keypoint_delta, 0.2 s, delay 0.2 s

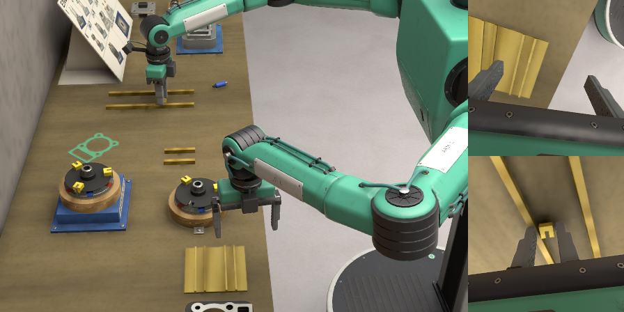R -216 1058 1693, 1 100 -1, 16 0 99, 27. L 16 998 1084, 0 100 0, 98 0 18, 110. Camera 1082, -1 60 80, 100 1 0

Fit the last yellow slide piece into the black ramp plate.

R501500501503499515498499485 L500500500
